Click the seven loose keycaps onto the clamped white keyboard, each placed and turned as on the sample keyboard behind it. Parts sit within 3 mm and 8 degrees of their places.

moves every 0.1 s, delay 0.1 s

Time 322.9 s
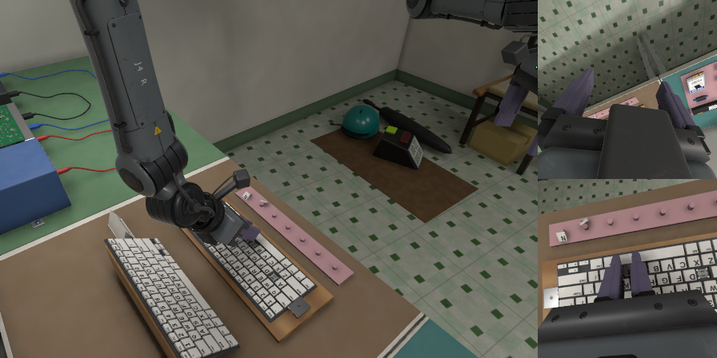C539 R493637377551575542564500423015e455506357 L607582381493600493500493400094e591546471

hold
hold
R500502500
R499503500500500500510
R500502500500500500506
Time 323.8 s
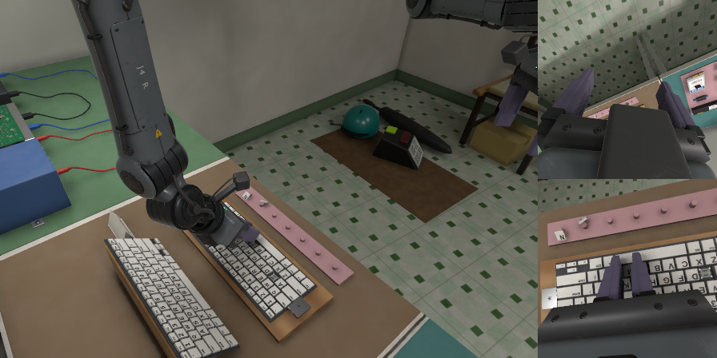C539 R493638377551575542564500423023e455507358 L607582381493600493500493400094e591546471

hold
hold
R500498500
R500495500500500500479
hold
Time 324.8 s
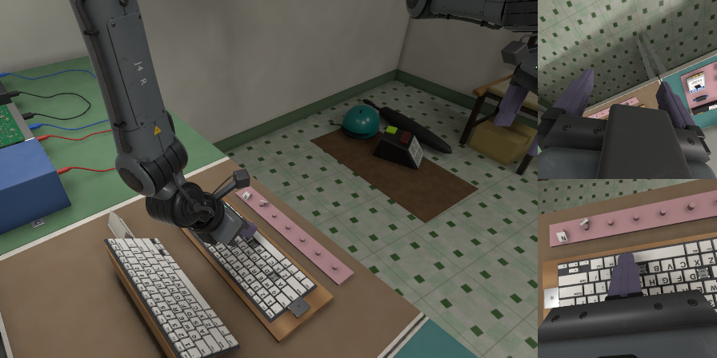C539 R493637377551575542564500423000e454506357 L607582381493600493500493400094e591546471

R500509501
R500510500
R500511500
R500510501
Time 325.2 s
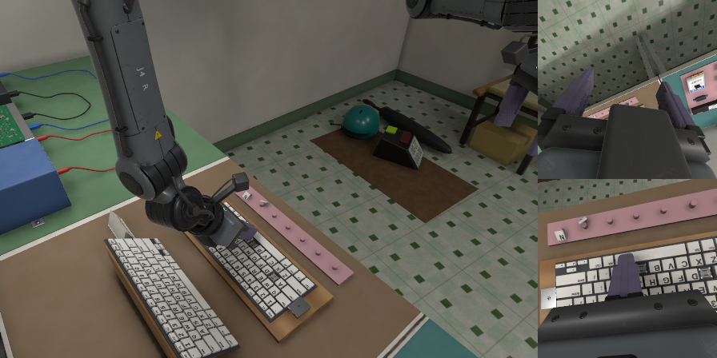C539 R493638377552574543564500423000e455508358 L606582381493600493500493400094e591546471

hold
hold
R500502501496498505500
R500495502493496508525
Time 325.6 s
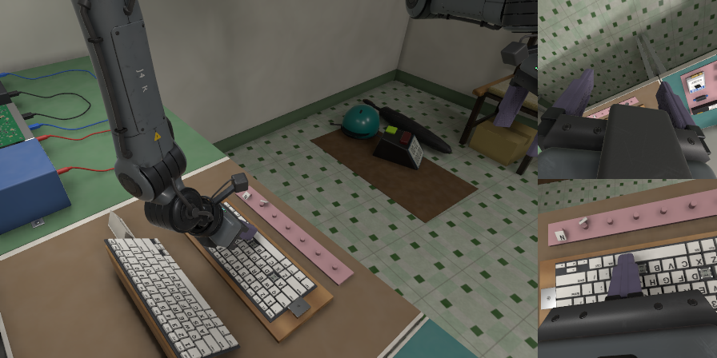C539 R493638377552573544564500423000e455508358 L606583381493600493500493400094e591546471

R501490506491494509500e495477490
R502488510489491511500e493478493
R506493519488490512500e496487496
R508499526488490511500e502498498
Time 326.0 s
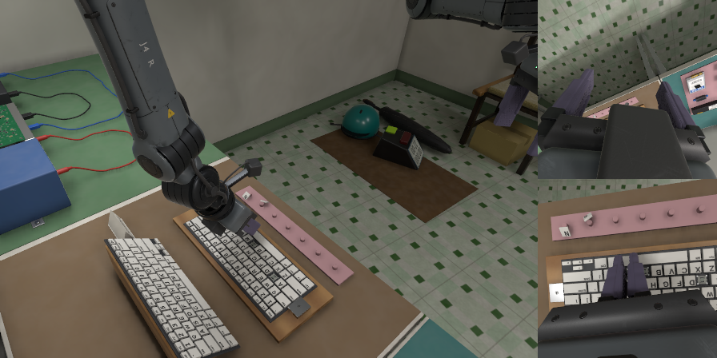C539 R493635380537585537571500430016e454500354 L607582381493600493500493400094e591546471

R508502529488490510500
R508502528487490510500
R507502527486491510500
R507502528486491509500
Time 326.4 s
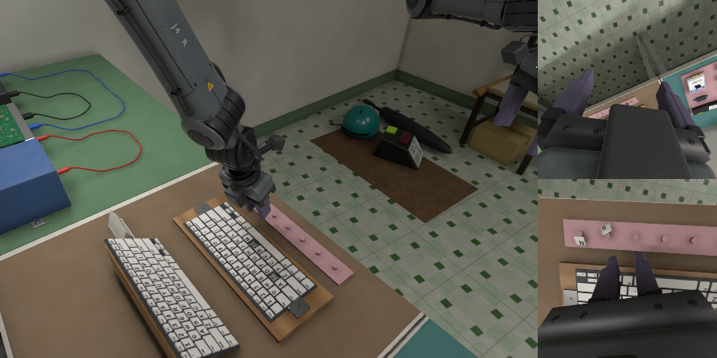C539 R496635390520594527580500440025e457501353 L607582381493600493500493400094e591546471

R506502528486490509500
R507502526486491508500
R506503520488492506500
R503504513491494504500
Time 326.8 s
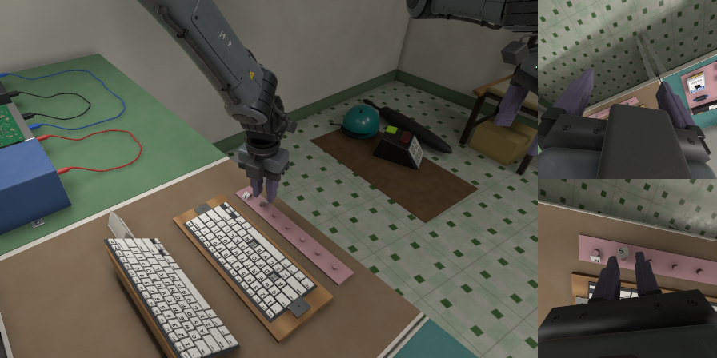C539 R500636403503600505588500453025e467510354 L607582381493600493500493400094e591546471

R501502505494497502500
R500501502498499501500
hold
R500500499
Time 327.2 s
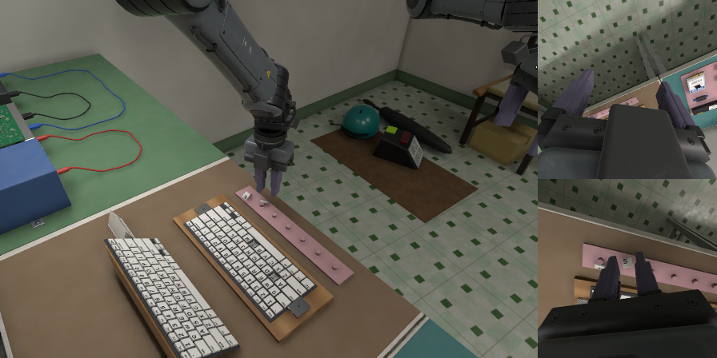C539 R501636407499600496591500459025e472515356 L607582381493600493500493400094e591546471

R500501499
R499506500498499501500
R498512501497498501500
R498512501
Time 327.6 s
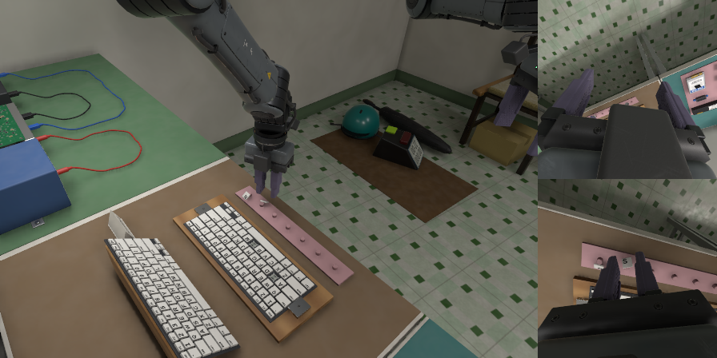C539 R501638407498600495591500459025e473516356 L607582381493600493500493400094e591546471

R499509500
R500505499
R501502500
R500501500
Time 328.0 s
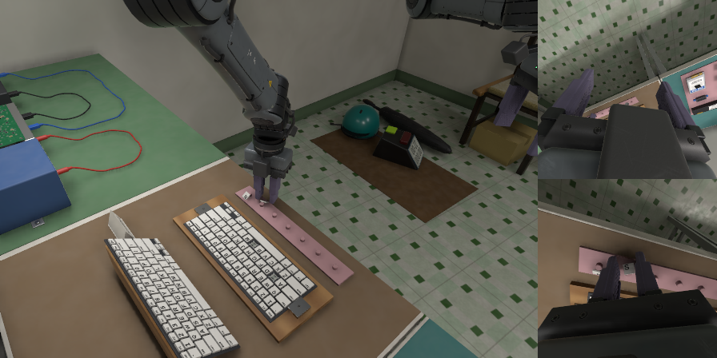C539 R500642407498600494592500460025e475519358 L607582381493600493500493400094e591546471

R500501500500500500488
R500500500
hold
hold
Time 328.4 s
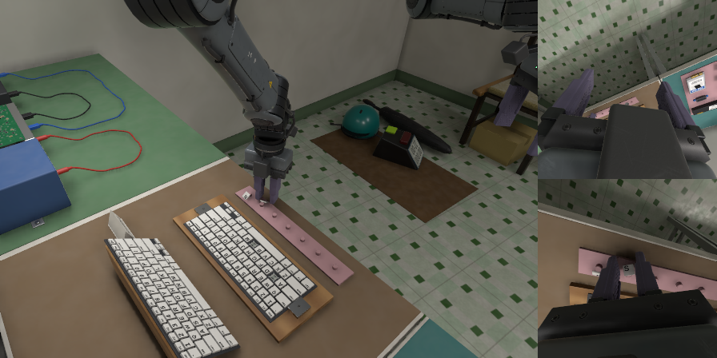C539 R500642407498600494592500460025e475519358 L607582381493600493500493400094e591546471

hold
hold
hold
hold
R500492500501503500496
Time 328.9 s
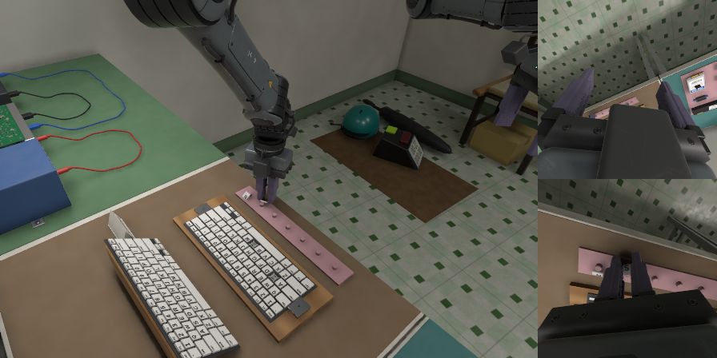C539 R500642407498600494592500460015e475519358 L607582381493600493500493400094e591546471

R501484500501508500500
R501485498502513499500
R501491498503515498500
R502496497503517498500
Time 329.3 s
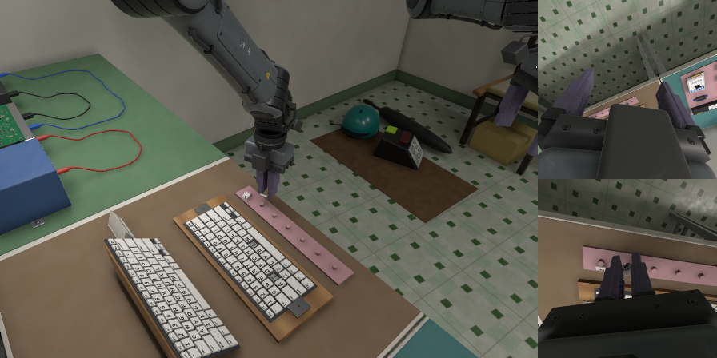C539 R501637407498600497585500447015e471516357 L607582381493600493500493400094e591546471

R503498496503518498500
R502499495503517498500
R501500494502517498500
R502500493502517497500
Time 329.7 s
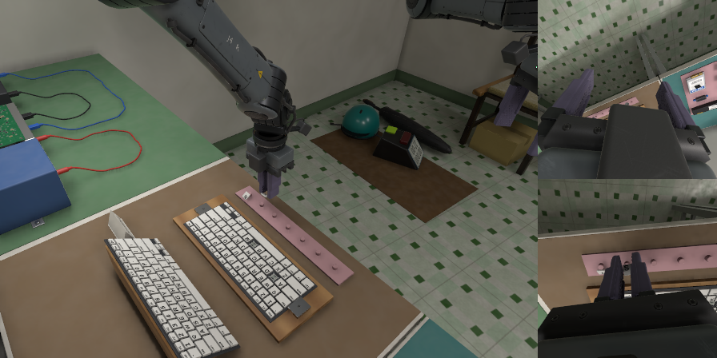C539 R501636405501600501569500427015e465513357 L607582381493600493500493400094e591546471

R502500492502517497500
R502499491502517497500
R502499491502517497500
R502500490502517497500
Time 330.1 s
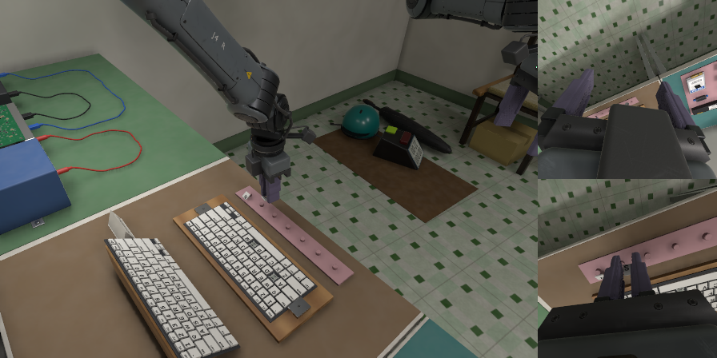C539 R502636401506600503547500412015e460511358 L607582381493600493500493400094e591546471

R502500488501518497500
R502499488501518496500
R501500487501517496500
R501500487500517497500
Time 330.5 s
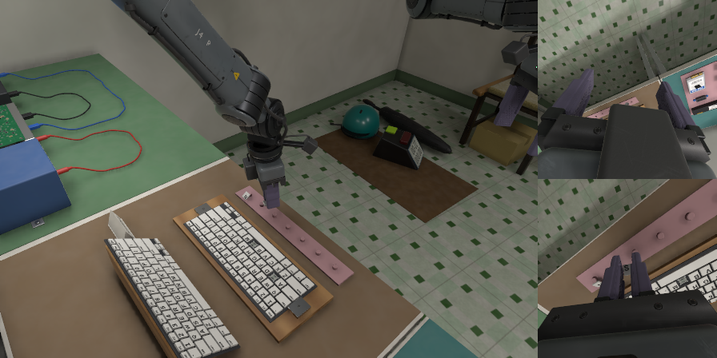C539 R503635397511599503525500403015e456509359 L607582381493600493500493400094e591546471

R502500486500517497500
R501500487500517496500
R501499487500517496500
R501499487500517497500
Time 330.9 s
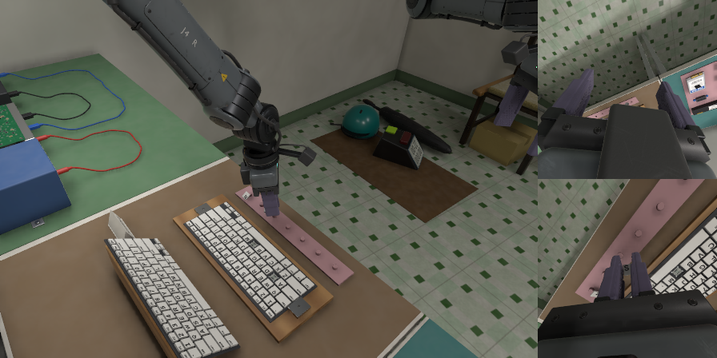C539 R503635390517598499495500400015e452508360 L607582381493600493500493400094e591546471

R502500487499517497500
R501500487499517496500
R500499487499517496500
R500499487499518497500
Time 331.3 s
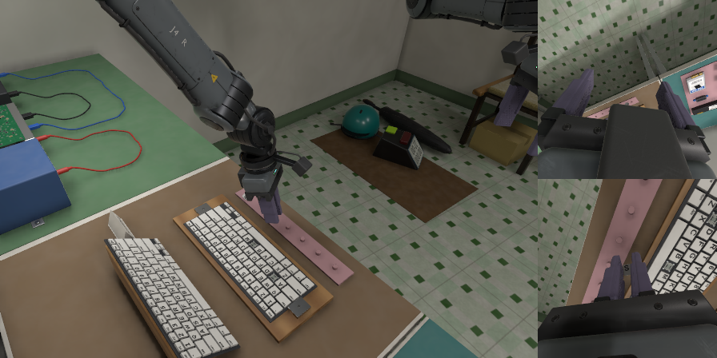C539 R504635385521598494473500404015e449507361 L607582381493600493500493400094e591546471

R500500487498517497500
R500500488498517497500
R500499488498517497500
R500499487498517497500
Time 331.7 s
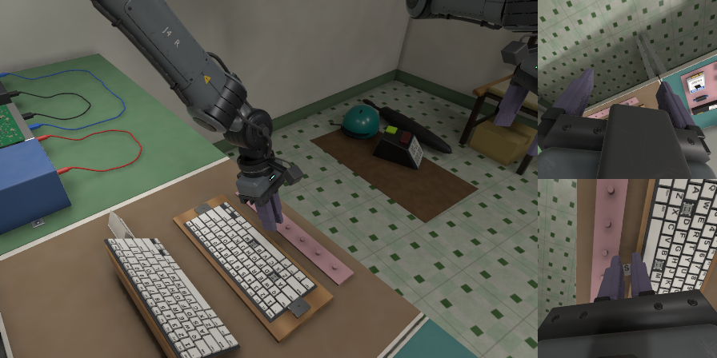C539 R504635379523596485445500416015e447507363 L607582381493600493500493400094e591546471

R500500487498517497500
R500500488498517498500
R500500488497518498500
R500500487497518498500e503503501
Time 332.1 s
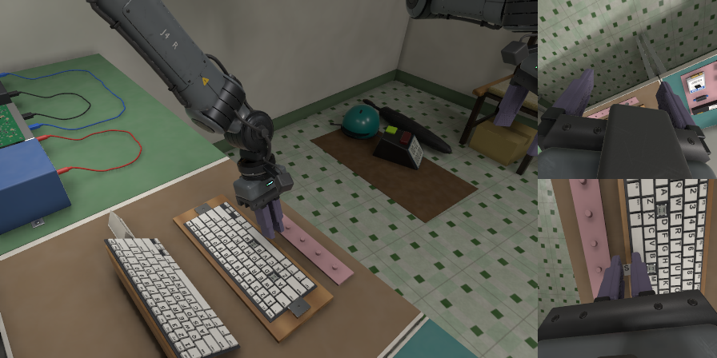C539 R504635373522595476425500434015e446508364 L607582381493600493500493400094e591546471

R500500488497517498500
R500499487497517498500
R499499489497517499500
R499499489497517499500
